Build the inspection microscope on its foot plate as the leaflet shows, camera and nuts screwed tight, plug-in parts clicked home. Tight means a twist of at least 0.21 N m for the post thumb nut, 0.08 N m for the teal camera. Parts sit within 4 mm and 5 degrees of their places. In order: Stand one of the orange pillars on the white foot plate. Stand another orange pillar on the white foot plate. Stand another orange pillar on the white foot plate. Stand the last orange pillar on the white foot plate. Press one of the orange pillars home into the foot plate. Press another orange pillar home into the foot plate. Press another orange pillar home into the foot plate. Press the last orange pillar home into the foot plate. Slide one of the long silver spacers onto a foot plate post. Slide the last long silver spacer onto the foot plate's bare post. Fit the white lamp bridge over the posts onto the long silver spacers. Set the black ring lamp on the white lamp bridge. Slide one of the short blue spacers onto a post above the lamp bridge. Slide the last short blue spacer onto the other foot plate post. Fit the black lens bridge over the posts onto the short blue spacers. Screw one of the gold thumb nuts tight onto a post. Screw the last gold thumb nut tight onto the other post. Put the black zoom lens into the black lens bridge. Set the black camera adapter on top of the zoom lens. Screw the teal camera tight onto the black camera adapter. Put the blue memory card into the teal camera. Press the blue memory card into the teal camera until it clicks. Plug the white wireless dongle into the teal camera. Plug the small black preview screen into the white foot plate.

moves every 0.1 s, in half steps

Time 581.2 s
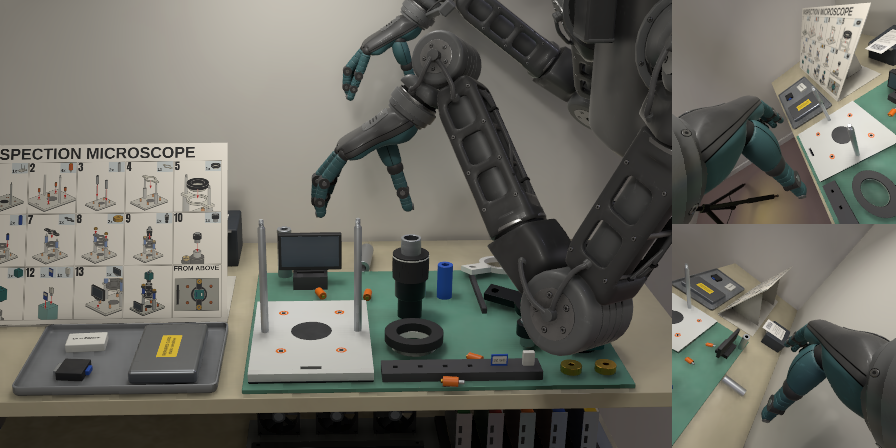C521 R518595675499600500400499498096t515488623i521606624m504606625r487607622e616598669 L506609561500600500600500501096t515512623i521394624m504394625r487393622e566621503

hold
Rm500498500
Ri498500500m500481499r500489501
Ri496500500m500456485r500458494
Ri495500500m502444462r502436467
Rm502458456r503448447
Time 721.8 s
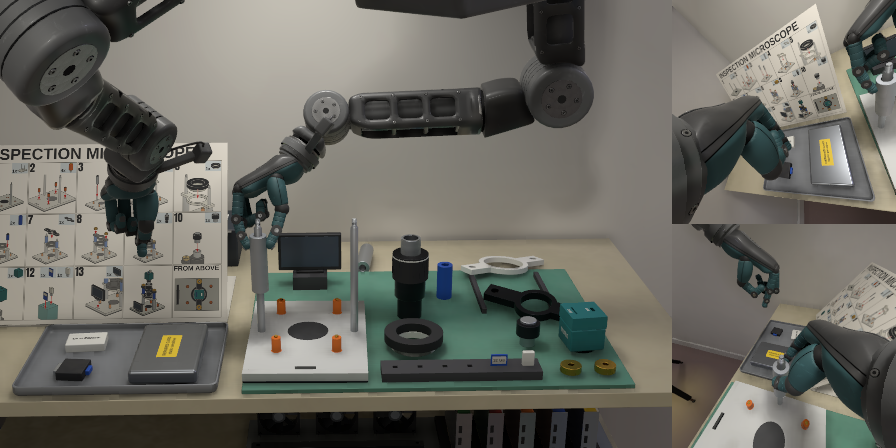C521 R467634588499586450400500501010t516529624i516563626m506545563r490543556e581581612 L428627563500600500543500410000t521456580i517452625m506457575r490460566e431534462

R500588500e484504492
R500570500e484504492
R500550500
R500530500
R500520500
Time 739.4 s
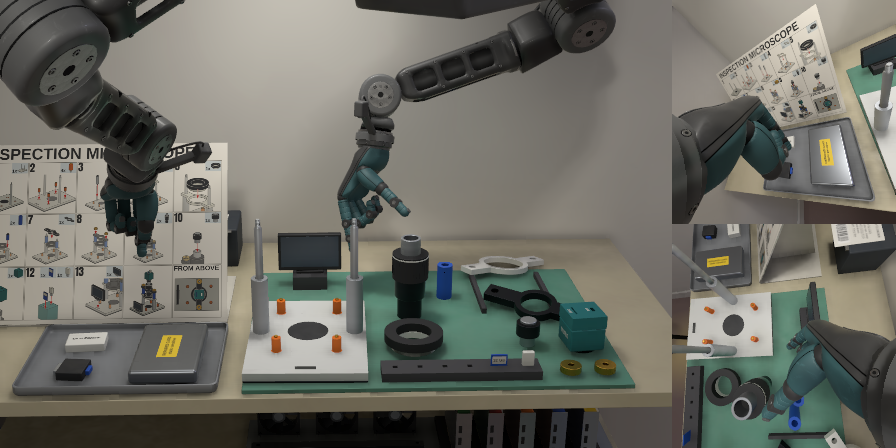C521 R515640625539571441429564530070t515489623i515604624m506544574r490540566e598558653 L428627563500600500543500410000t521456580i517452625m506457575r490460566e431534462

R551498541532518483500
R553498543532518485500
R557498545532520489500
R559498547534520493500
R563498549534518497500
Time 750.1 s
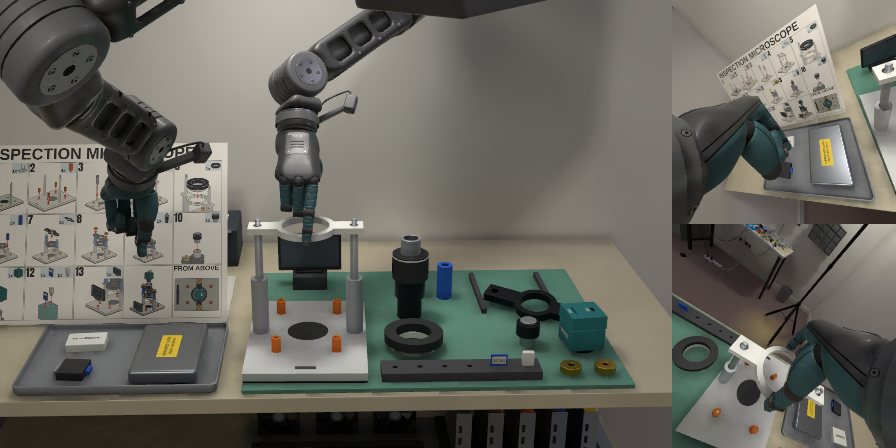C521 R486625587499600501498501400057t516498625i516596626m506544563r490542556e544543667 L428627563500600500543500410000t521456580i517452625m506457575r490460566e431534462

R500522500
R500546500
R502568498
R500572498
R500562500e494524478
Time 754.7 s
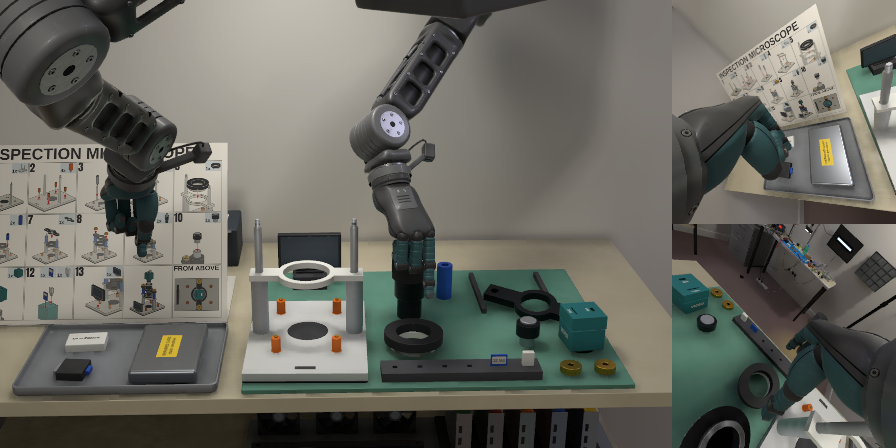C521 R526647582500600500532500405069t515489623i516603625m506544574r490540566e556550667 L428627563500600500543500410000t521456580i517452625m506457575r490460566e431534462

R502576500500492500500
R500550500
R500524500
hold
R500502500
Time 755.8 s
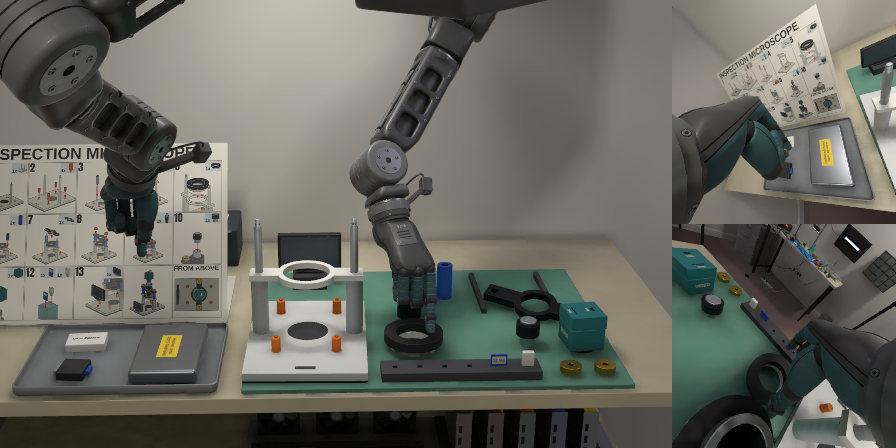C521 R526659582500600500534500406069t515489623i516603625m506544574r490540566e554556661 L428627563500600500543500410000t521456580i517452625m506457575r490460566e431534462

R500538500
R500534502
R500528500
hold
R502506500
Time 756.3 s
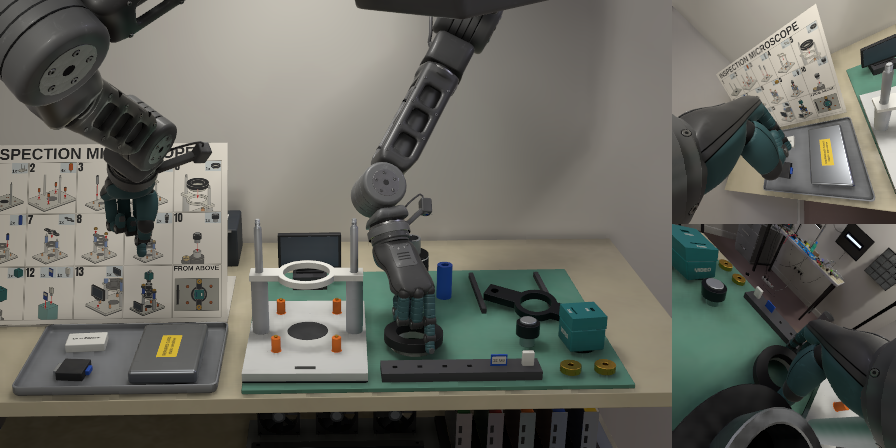C521 R526667582500600500534500406069t515489623i516603625m506544574r490540566e554560657 L428627563500600500543500410000t521456580i517452625m506457575r490460566e431534462

hold
hold
Rt499508501i499495501
hold
Rt500507500i500496500
Rt500505500i500505499
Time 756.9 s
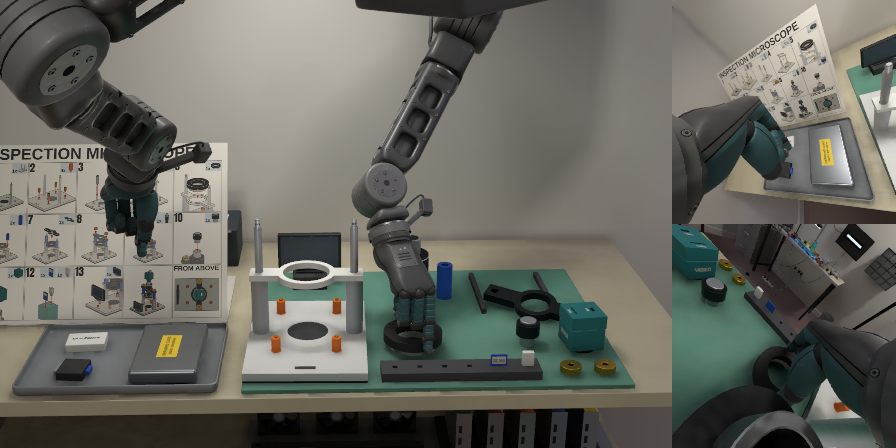C521 R526667582500600500534500406058t515496624i515595627m506544574r490540566e554560657 L428627563500600500543500410000t521456580i517452625m506457575r490460566e431534462

Rt500503501i500504499
Rt500510502i500496501m500500498r500500498
Rt500515502i500487503m500500497r500500497
Rt501517501i501485502m500500497
Ri500486502m500500497r500500497
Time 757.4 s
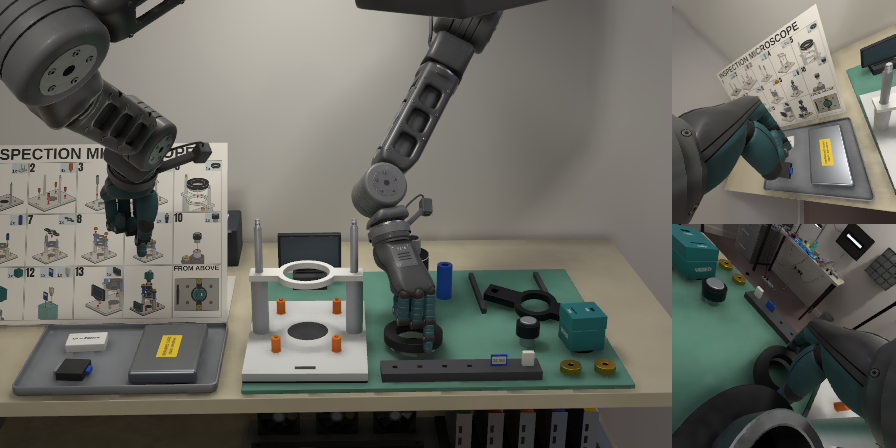C521 R526667582500600500534500406054t515501625i515595627m506544571r490540564e554560657 L428627563500600500543500410000t521456580i517452625m506457575r490460566e431534462

Rm500500497r500500497
R500496500i500487502m500500497
R498478498i500486502m500500497r500500497
R496458494
R486438478m500500497r500501497e486476518
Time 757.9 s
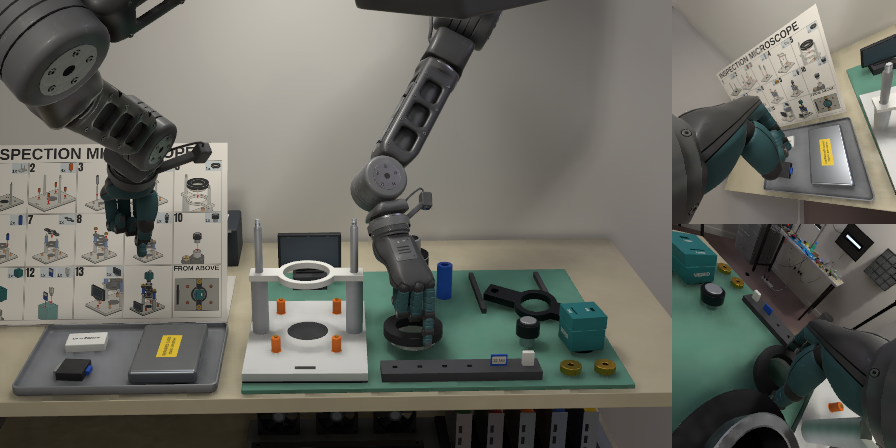C521 R526663581500600500534500406053t515501625i515596627m506544567r490540559e554558659 L428627563500600500543500410000t521456580i517452625m506457575r490460566e431534462

R475426460e472480511
R465416445t500515500i501486502m500500497r500501498e464484503
R463412441e462488499
R463412439500502500500e458488493
R463412439m500501499r500501499
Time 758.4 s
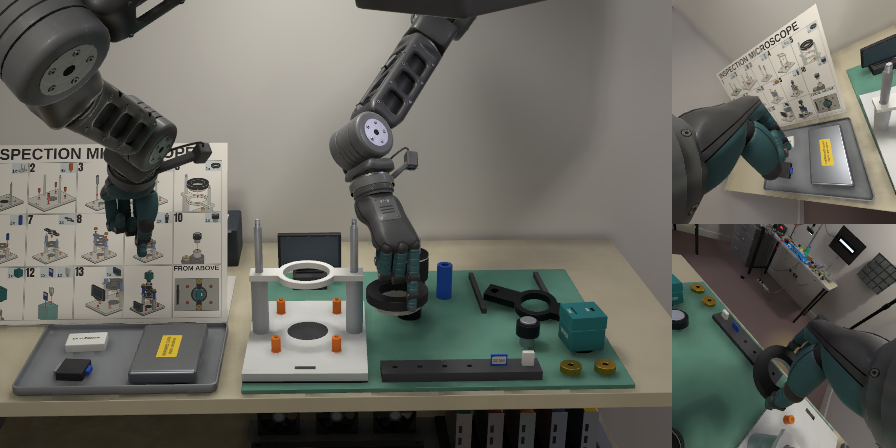C521 R518642569500600500534500406054t515501625i515595627m506544564r490541557e545554659 L428627563500600500543500410000t521456580i517452625m506457575r490460566e431534462

R459414441
R453418447
R431438465
R412462490
R406490526500502500500
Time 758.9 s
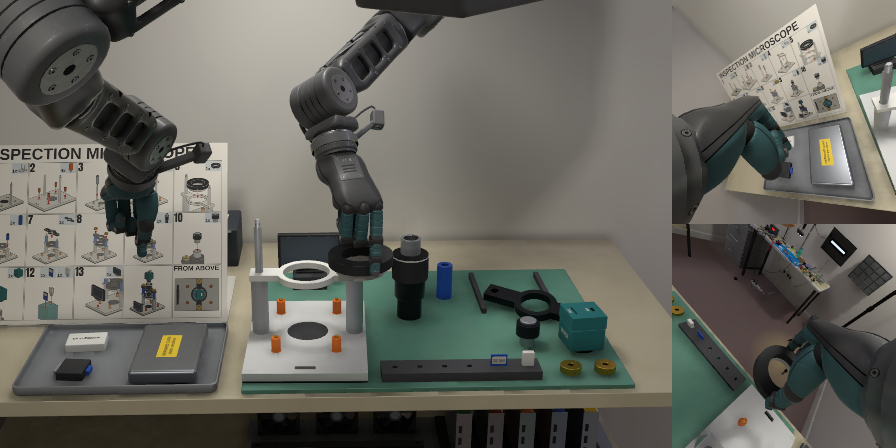C521 R503625558500600500534500406054t515501625i515595627m506545563r490542556e532551654 L428627563500600500543500410000t521456580i517452625m506457575r490460566e431534462

R419508558
R444522587
R460526601498502500500
R470526601e525484532
R476526590
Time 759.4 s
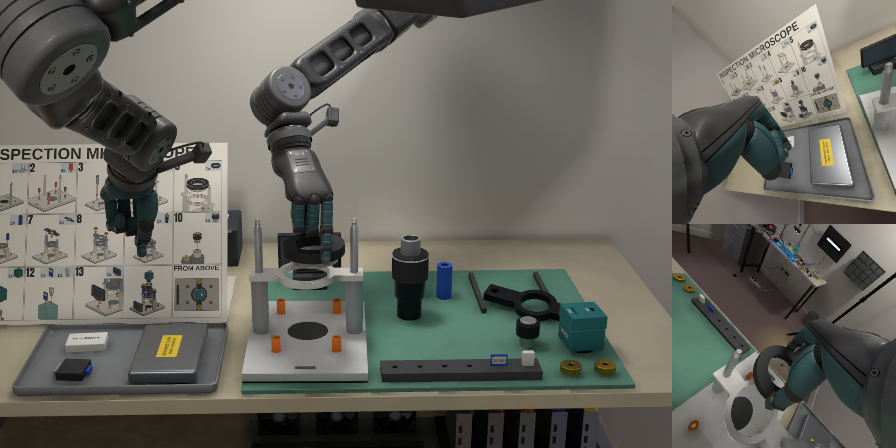C521 R488629579500600499532499405054t515501625i515595627m506545563r490542556e535548659 L428627563500600500543500410000t521456580i517452625m506457575r490460566e431534462

R481528560
R491532532502500500500
R498522508
R500510502
hold
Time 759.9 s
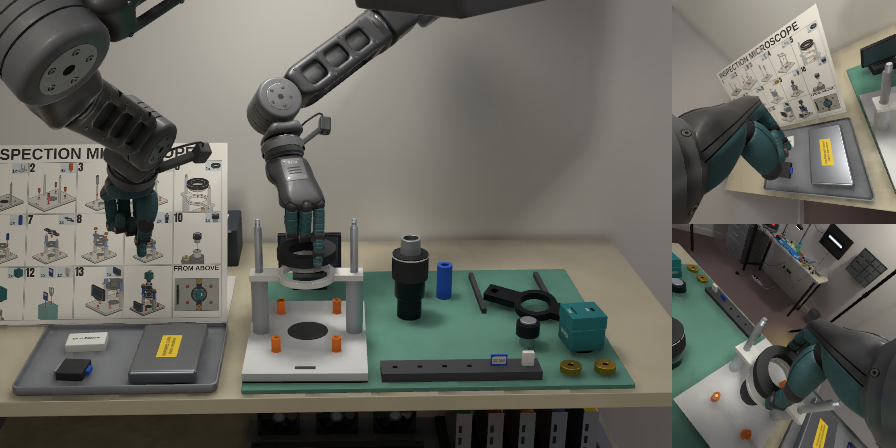C521 R486635587500600500532500405054t515501625i515595627m506545563r490542556e536548660 L428627563500600500543500410000t521456580i517452625m506457575r490460566e431534462

hold
hold
R500500502500500502500
R500504504498500504500
R500508504
R500510502
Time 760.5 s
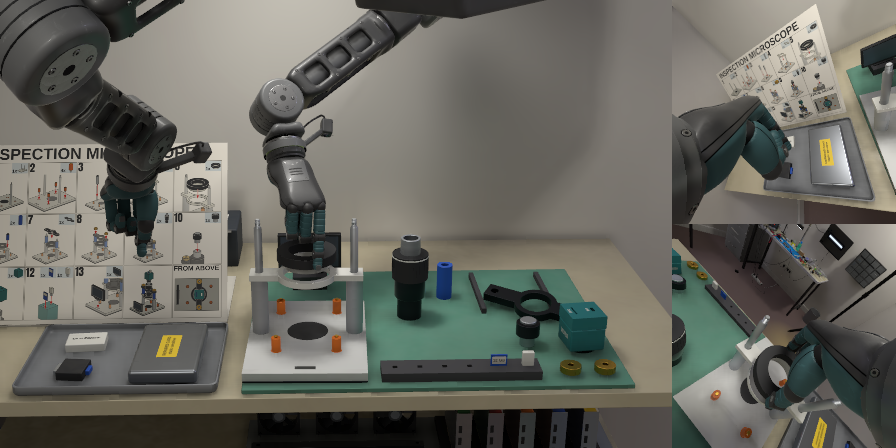C521 R486636588498600499532500405054t515501625i515595627m506545563r490542556e537549660 L428627563500600500543500410000t521456580i517452625m506457575r490460566e431534462

R500510500
R500510500
R500512500
R500512500
R500510498
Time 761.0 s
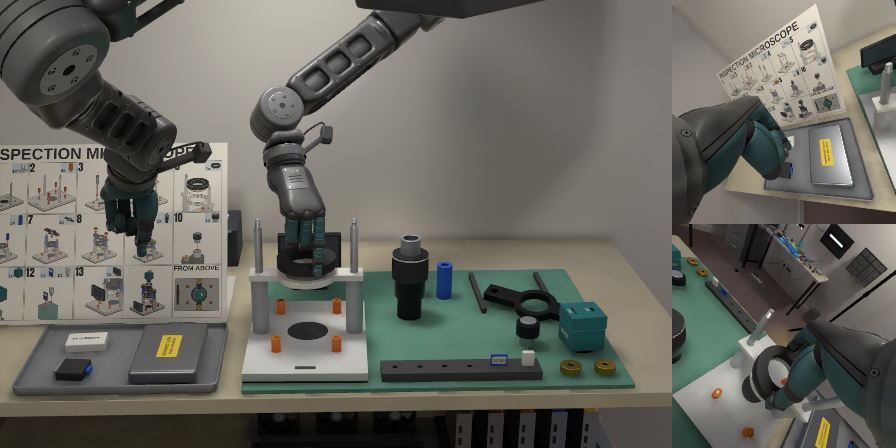C521 R486639588498600499532500405054t515501625i515595627m506545563r490542556e537550659 L428627563500600500543500410000t521456580i517452625m506457575r490460566e431534462

R500510500
R500510500
R500510502
R500508500
hold
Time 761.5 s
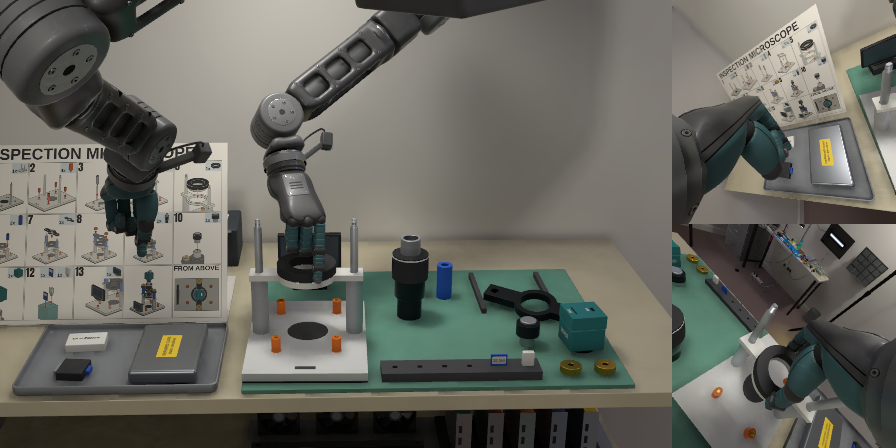C521 R486641588498600499532500405054t515501625i515595627m506545563r490542556e537551658 L428627563500600500543500410000t521456580i517452625m506457575r490460566e431534462

R500500500
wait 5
Rt501508501i500494501
Rt501500500i500499500
Rt500498500i500502500
Rt500496500i500504499
Rt500491499i500505499m500499503r500499502
Rt500491499i500506498m500500506r500499505
Rm500500506r500499506
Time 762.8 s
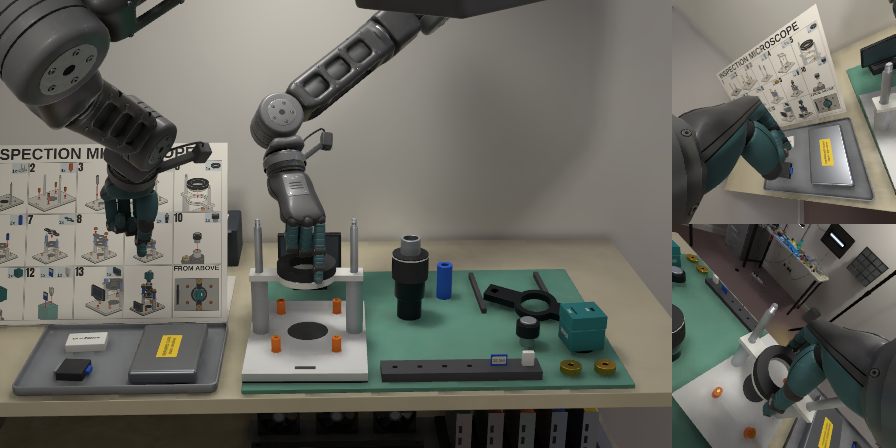C521 R486641588498600499532500405066t515492624i515601625m506544566r490541558e537551658 L428627563500600500543500410000t521456580i517452625m506457575r490460566e431534462

Rm500500506r500499506
Ri500504499m500500505r500499505
Rm500499504
Rm500500503r500500502
hold
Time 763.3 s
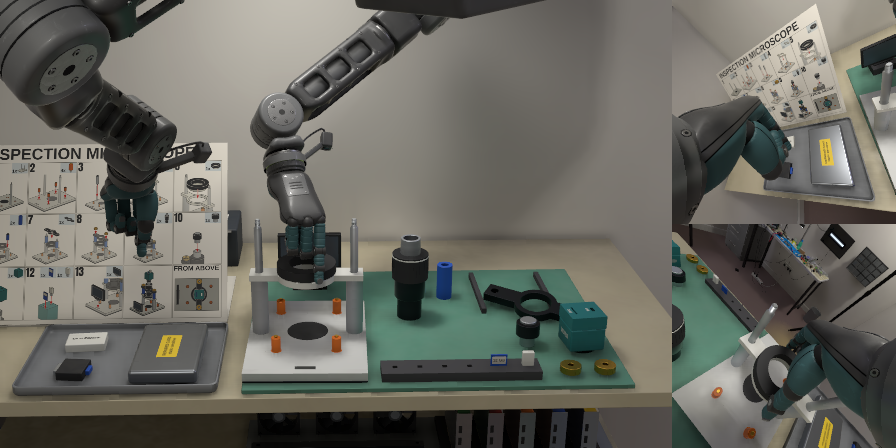C521 R486641588498600499532500405070t515489623i515604624m506544574r490540566e537551658 L428627563500600500543500410000t521456580i517452625m506457575r490460566e431534462

Rm500500501
hold
hold
R500498500
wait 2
R502486500
R502462500
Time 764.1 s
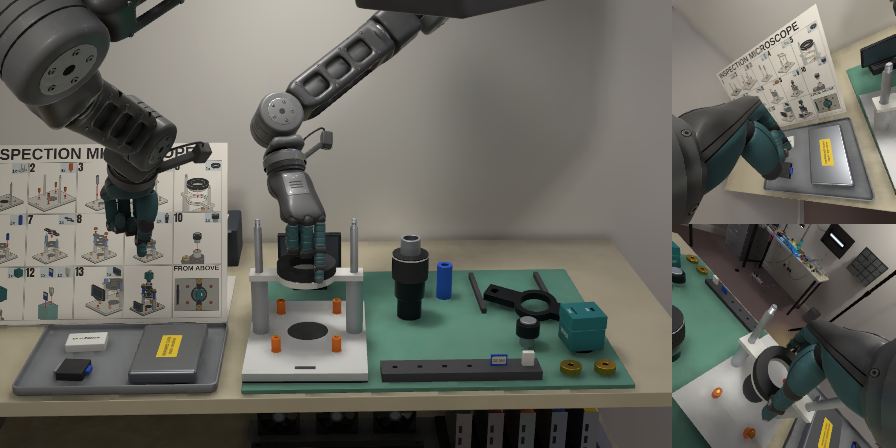C521 R486640588498600499532500405070t515489623i515604624m506544574r490540566e537551658 L428627563500600500543500410000t521456580i517452625m506457575r490460566e431534462

R500448502
R500448502
R502464500500500500500
R500482500
hold
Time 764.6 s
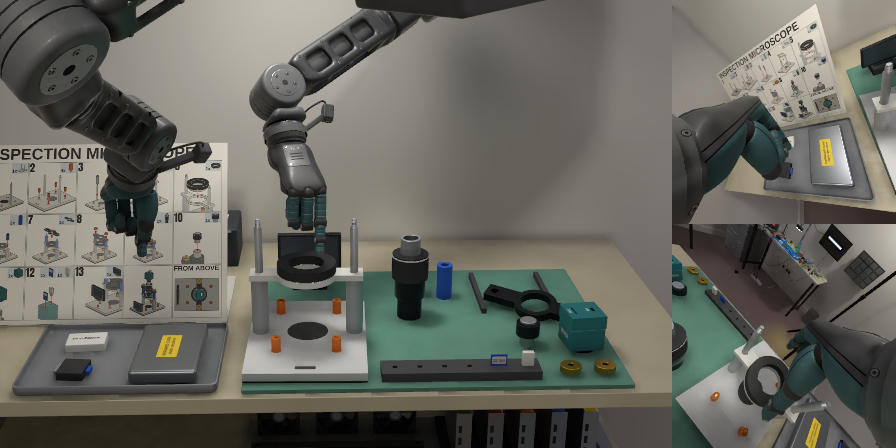C521 R486629588498600499532500405070t515489623i515604624m506544574r490540566e538547662 L428627563500600500543500410000t521456580i517452625m506457575r490460566e431534462

R500500500
hold
R504500510500504498500t500515501i500488501
R509500530500510492500
R513500554500520488500t500513500i500487500
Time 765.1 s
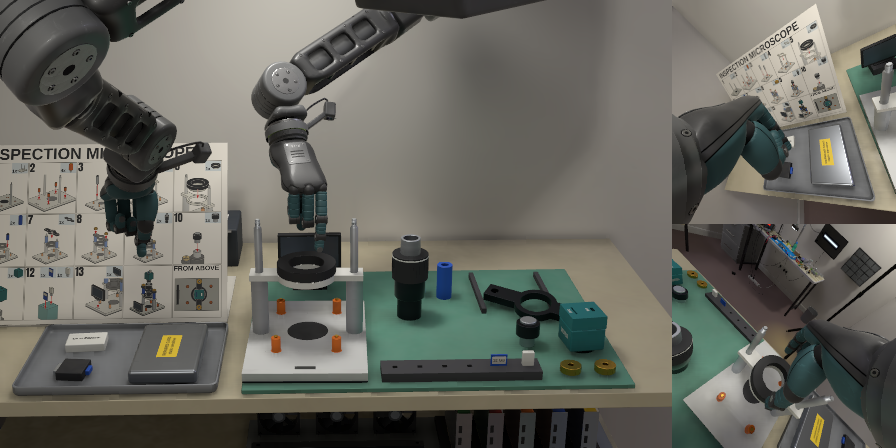C521 R487629592501600499528499404051t515502625i515592626m506544574r490540566e540546663 L428627563500600500543500410000t521456580i517452625m506457575r490460566e431534462

R517502572498526482500t500510500i500489500e541484529
R524502580498530480500t500513500i500488500
R526504584498530478500t500513500i500488500
R532508579498532478500t500504500i500498500
R537512573498532478500t500508499i500493499m500500498r500500498
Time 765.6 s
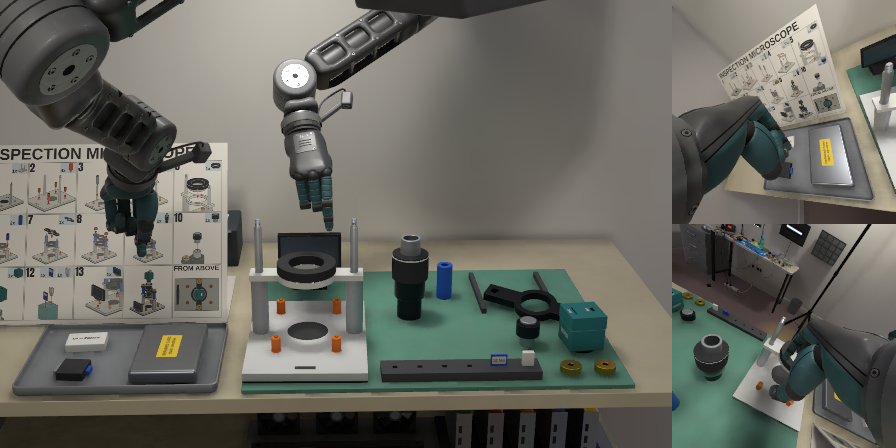C521 R493630610517598495503494400030t515516625i515578625m506544574r490540566e552543670 L428627563500600500543500410000t521456580i517452625m506457575r490460566e431534462

R543518567500532480500t500502500i500497500m501500500r500500501
R547522561500530480500t500499500i500499500m500500501r500500501e546488515
R555528555500530478500t500505499i500493499m500500499r500500501
R561532549498532478500t500499500i499500500m499500500
R567536545498532478500t500501500
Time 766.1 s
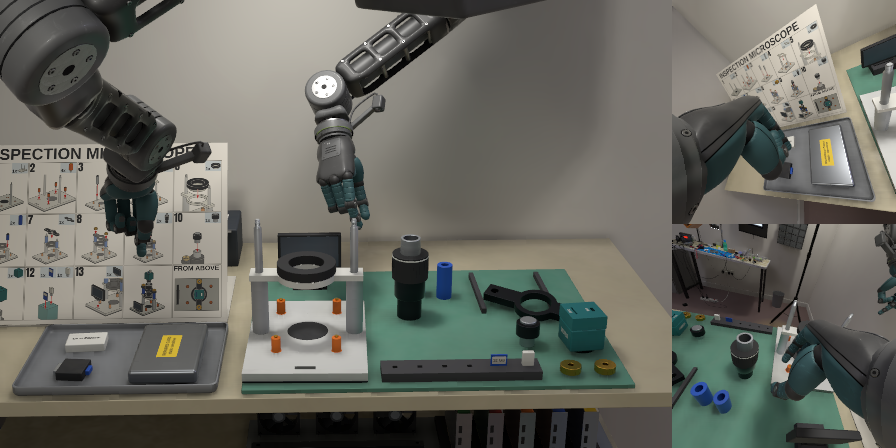C521 R507636625532594487474495403023t515520624i515572625m506544573r490540566e564542673 L428627563500600500543500410000t521456580i517452625m506457575r490460566e431534462

R569538541498530480500t500498501i500503501m500500501
R569540537500530480500t500499500
R567544531500528482500
R554544521500520486500e522506496
R536540505
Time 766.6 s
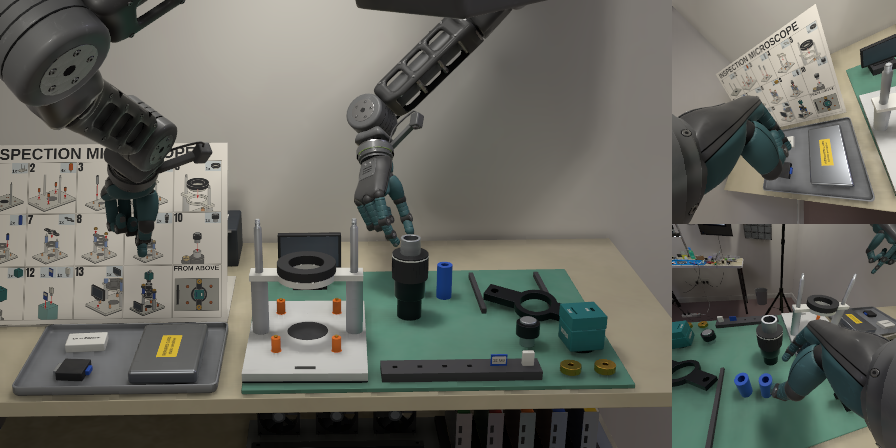C521 R525647633543587476450500413026t515518624i515576626m506543574r490540566e575543672 L428627563500600500543500410000t521456580i517452625m506457575r490460566e431534462

R518528496500502498500
R508516496
R502506500
hold
hold
hold
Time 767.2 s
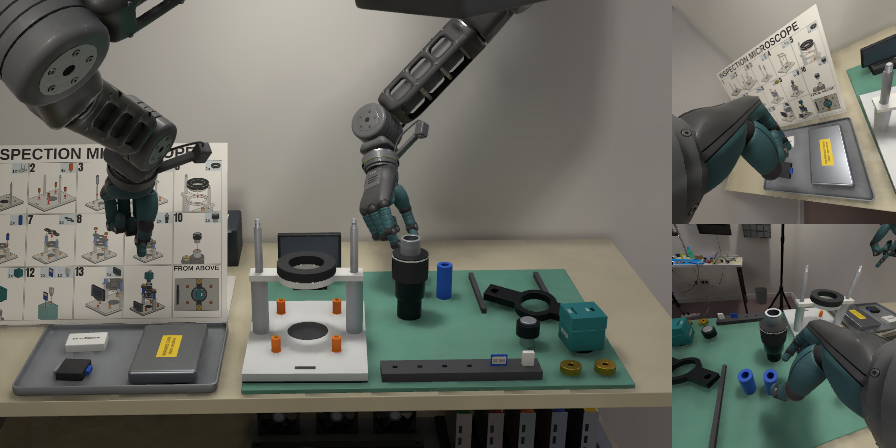C521 R527650632543587476450500413026t515518624i515576626m506543574r490540566e575545671 L428627563500600500543500410000t521456580i517452625m506457575r490460566e431534462

R506512498
R512526494
R516536492
R516534492
R514528494
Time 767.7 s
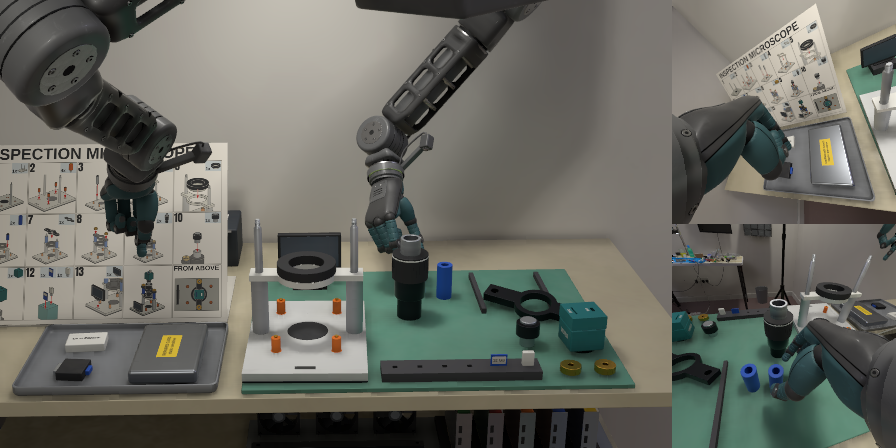C521 R530656631543587475450500413026t515518624i515576626m506543574r490540566e575548669 L428627563500600500543500410000t521456580i517452625m506457575r490460566e431534462

R512522494
R506514496
R502506498
hold
hold
Rt500505500i500494499
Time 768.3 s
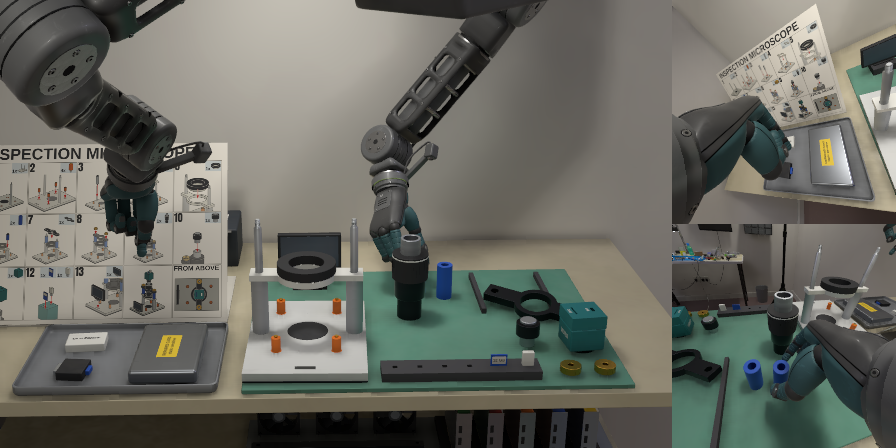C521 R531659630543587476450500413026t515518624i515576626m506543574r490540566e574550668 L428627563500600500543500410000t521456580i517452625m506457575r490460566e431534462

hold
Ri500494500
Rt500504500i500496500
Rt500503500i500497500
Rt500503500i500495500
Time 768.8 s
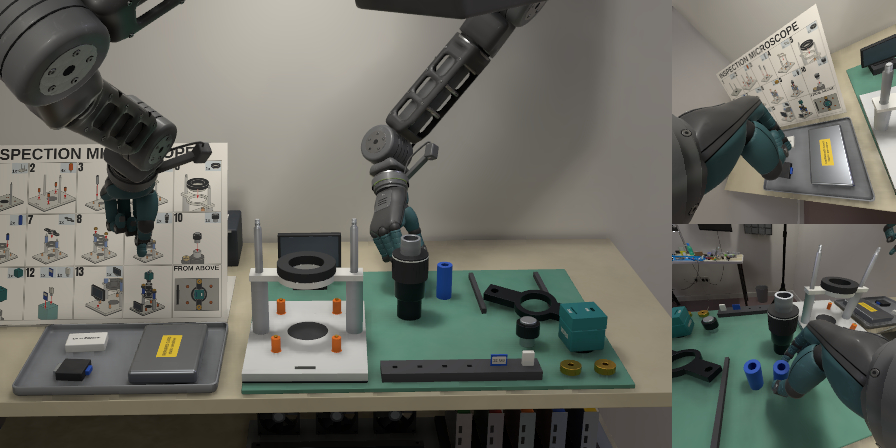C521 R531659630543587476450500413017t515524624i515568625m506543574r490540566e574550668 L428627563500600500543500410000t521456580i517452625m506457575r490460566e431534462

Rt500504500
Rt500504500i500496500
Rt500504500i500495500
Rt500499500i500497500
Rt500504499i500495499
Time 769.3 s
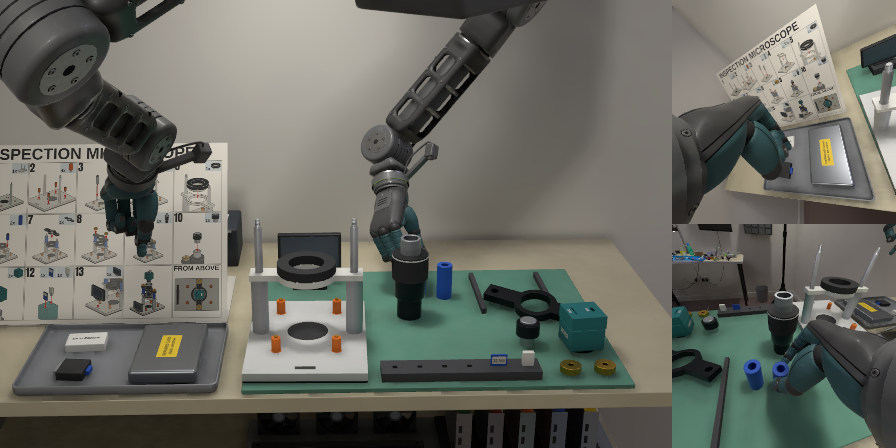C521 R531659630543587476450500413012t515527625i515564626m506543574r490540566e574550668 L428627563500600500543500410000t521456580i517452625m506457575r490460566e431534462

Rt500509497i501492497m500500497r500500497
Rt501514496i502489496
Rm500500497r500500497
Rt501513497i502488497m500500497r500500497
Rm500500497
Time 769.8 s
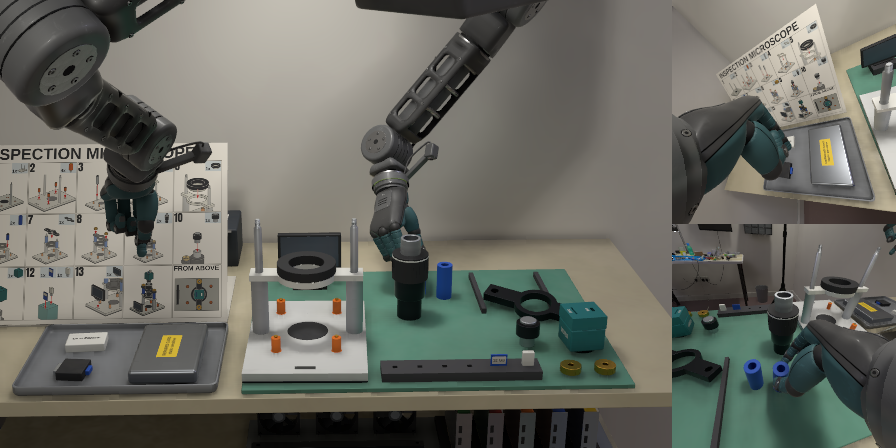C521 R531659630543587476450500413010t515529624i516563625m506544571r490540562e574550668 L428627563500600500543500410000t521456580i517452625m506457575r490460566e431534462

R500488500m500500497r500500497
R498468498
R482452490t501512497i501488496m500500497r500501497e504472518
R458444475500504500500e490476516
R435440457498506500500e478482512
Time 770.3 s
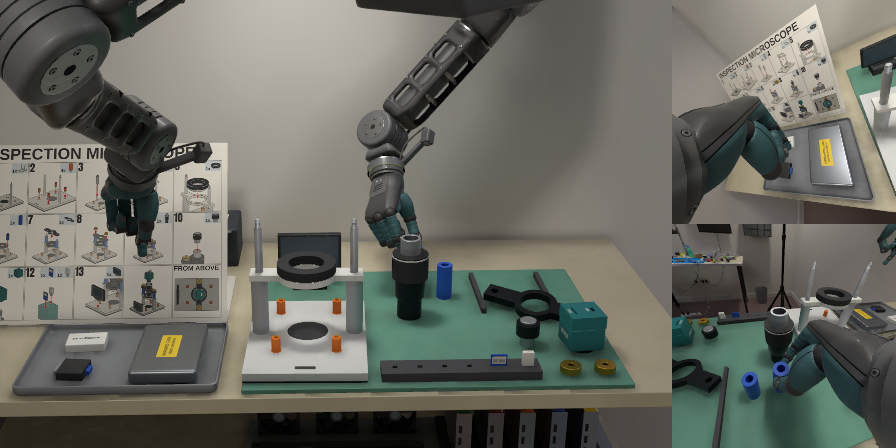C521 R527651628543587475450500414010t515529624i515563625m507544566r490541558e575545671 L428627563500600500543500410000t521456580i517452625m506457575r490460566e431534462

R425440449498506498500m500500497r500501498
R423438449500506500500
R421438450500508500500
R423438449500508500500m500501499r500501499
R421438448498508500500e454492505
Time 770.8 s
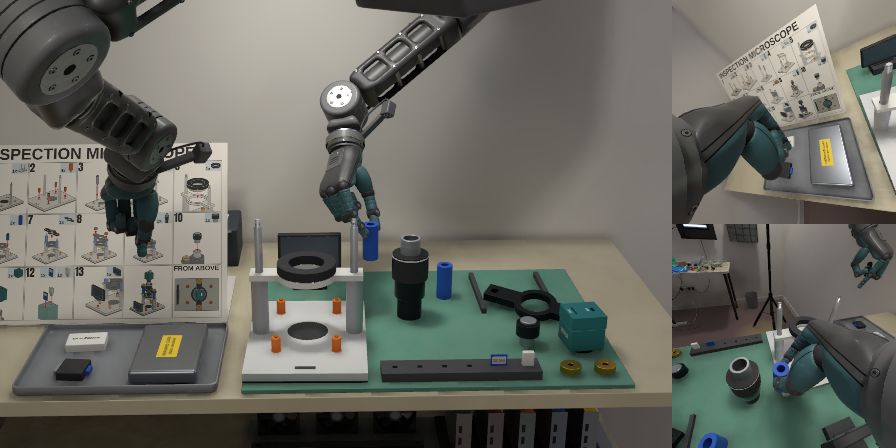C521 R510637616542587473445500417010t515529624i515563625m507544563r490542556e567543672 L428627563500600500543500410000t521456580i517452625m506457575r490460566e431534462

R421438448498508500500e448490503
R423438449500508500500
R423438449500506500500
R421440448500506500500
R421440448500508500500
